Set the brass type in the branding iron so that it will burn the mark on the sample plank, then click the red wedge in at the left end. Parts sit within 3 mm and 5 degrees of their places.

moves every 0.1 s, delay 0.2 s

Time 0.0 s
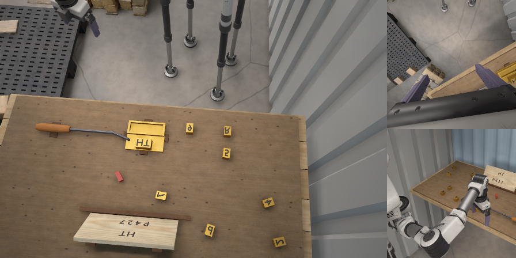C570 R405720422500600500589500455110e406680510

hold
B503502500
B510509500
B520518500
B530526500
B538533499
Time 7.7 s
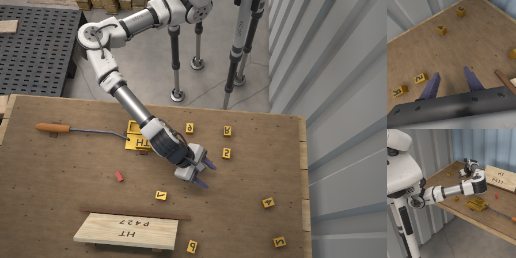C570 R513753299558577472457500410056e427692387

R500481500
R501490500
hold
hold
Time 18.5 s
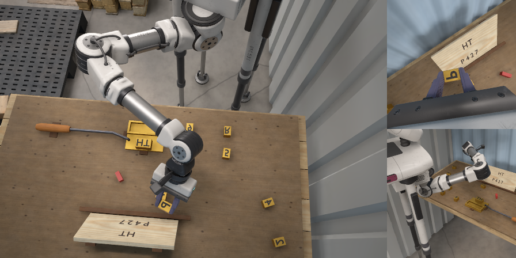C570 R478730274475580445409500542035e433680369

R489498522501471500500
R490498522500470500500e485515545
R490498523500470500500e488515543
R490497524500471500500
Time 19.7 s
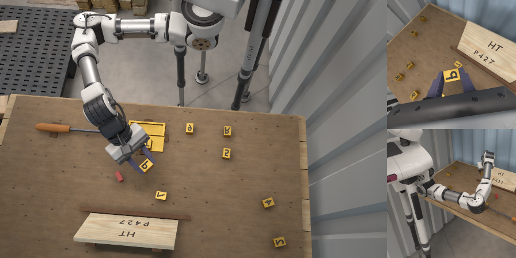C570 R465727303544579458432499426035e417707410

R488511527501470500500
R488521526501471500500
R489538522501475500500
R491551517501481500500
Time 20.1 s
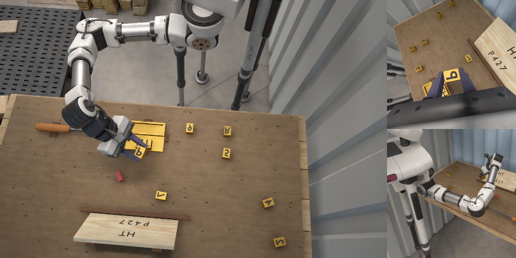C570 R460730314557579480468499405035e418713410

R494554510501489500500
R497548505501495500500
R499536501
R500524500
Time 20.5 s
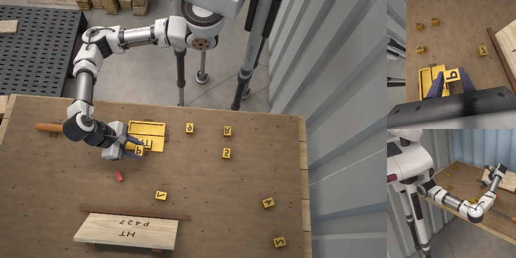C570 R457749320561579494490499400035e419725410

R500512500
hold
hold
hold
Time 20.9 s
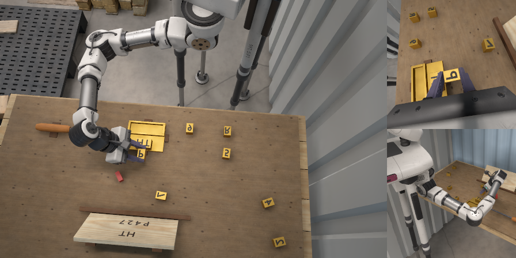C570 R457758320561579494491500400035e420731411

B497497500
B488490500
B477480500
R499498502 B467471500
B462467500
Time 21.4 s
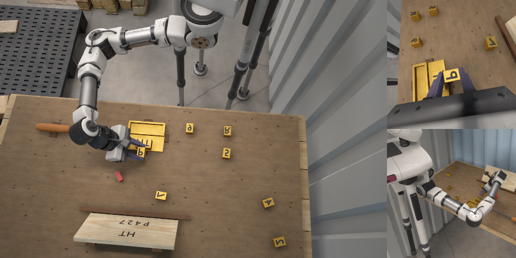C570 R456759324560579495491500400035e420731413

B462467500
B467472500
B477480500
B489491500
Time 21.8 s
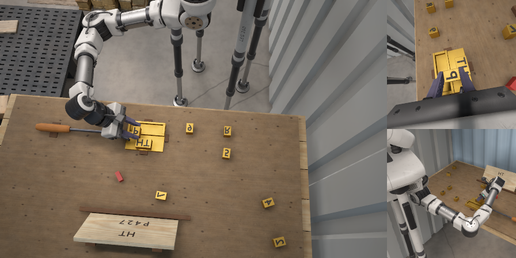C570 R451758344560579494491500400035e415731432

hold
hold
hold
hold
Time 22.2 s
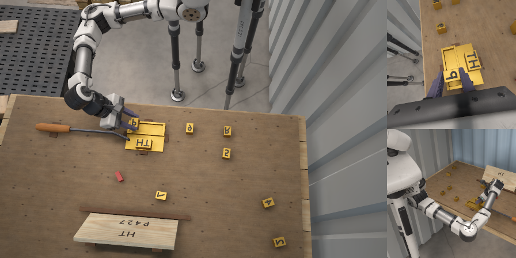C570 R449759349560579494491500400035e413731440

hold
hold
hold
hold
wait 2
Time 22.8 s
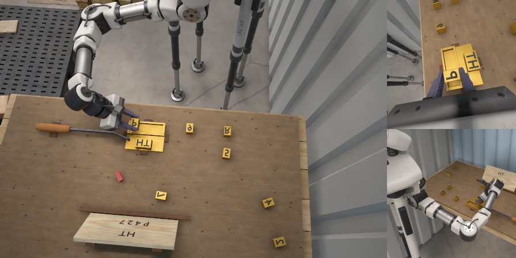C570 R449758349560579494491500400035e413731440

hold
R497504502
R495508503
R495510502
R498509501
R499506500
R500503500
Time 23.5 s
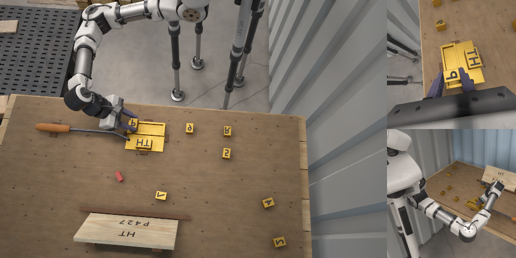C570 R448761350561579494491500400035e413732441

hold
hold
R500499500500501500500
hold
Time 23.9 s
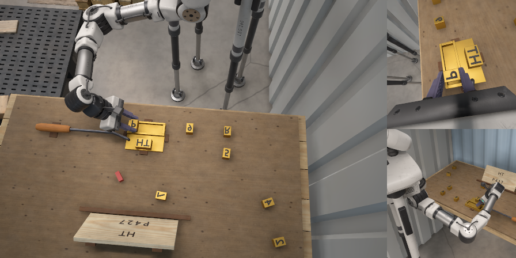C570 R448763350561579494491500400035e414733441

hold
hold
R498500500
R497501500
R498502500
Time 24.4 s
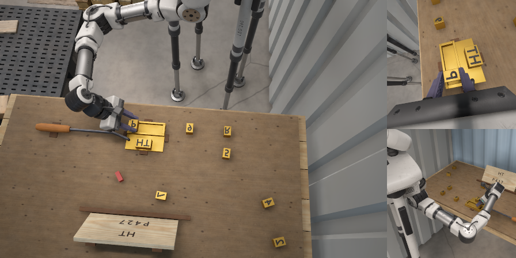C570 R448763350560579494490500401035e414733441

R499504500
R500505500
R500505501
R499504500
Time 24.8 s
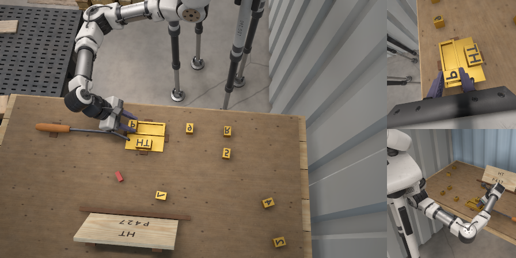C570 R447764350560579494490500401035e414733441

R498502500
R497501500
R497502500
R497503500
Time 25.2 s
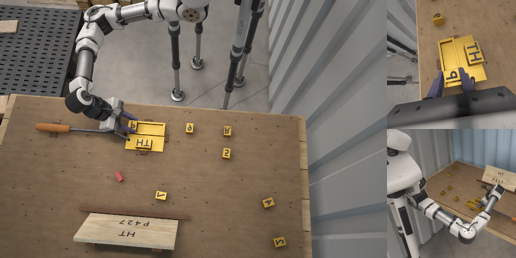C570 R447766350560579494490500400035e414734442

R498504500
R498503500
hold
hold
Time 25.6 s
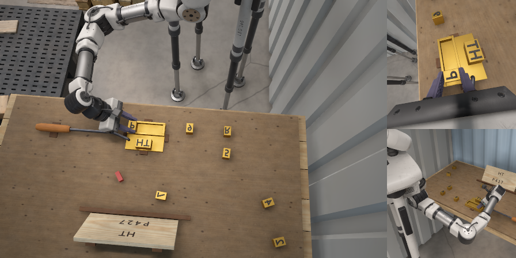C570 R446767350561579494490500400035e414735442

R499501500500501501510
R499500500500501501512
hold
R499500500
hold
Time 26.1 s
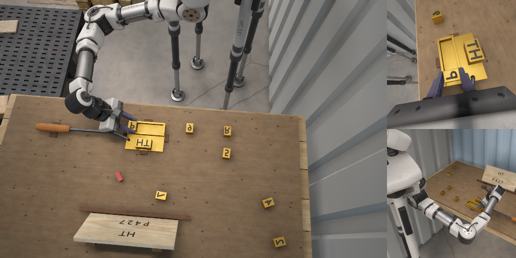C570 R446767350560579494490500401035e414735442

hold
hold
R501492500
R503483499500500500508
R512475494500503500500
